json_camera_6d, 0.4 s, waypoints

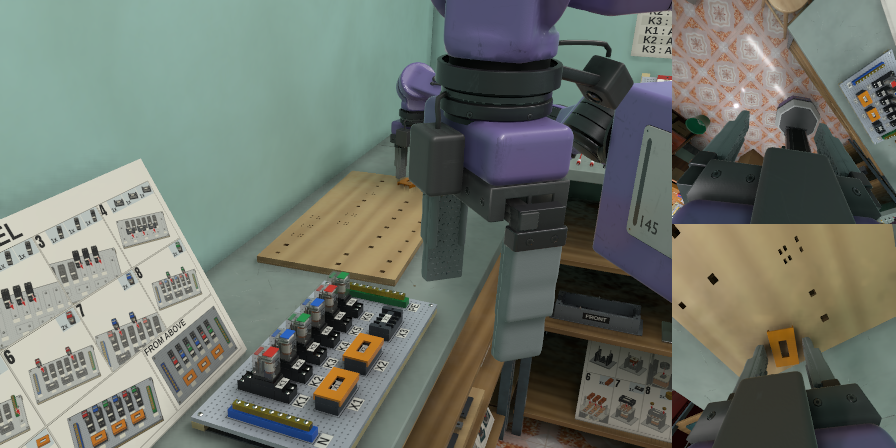R 173 -111 1585, 0 92 39, -74 -26 62, 51. L 91 47 452, -1 92 39, -28 -38 88, 94. Camera 549, 1 -92 -39
{"right": {"position": [0.173, -0.111, 1.585], "rotation": [-0.673, 0.285, -0.683, -0.739, -0.263, 0.620], "gripper": 0.051}, "left": {"position": [0.091, 0.047, 0.452], "rotation": [-0.959, 0.106, -0.264, -0.285, -0.375, 0.882], "gripper": 0.094}}

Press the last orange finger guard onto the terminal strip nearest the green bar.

{"right": {"position": [0.173, -0.105, 1.588], "rotation": [-0.673, 0.284, -0.683, -0.739, -0.264, 0.619], "gripper": 0.051}, "left": {"position": [0.091, 0.046, 0.452], "rotation": [-0.959, 0.106, -0.264, -0.285, -0.375, 0.882], "gripper": 0.094}}
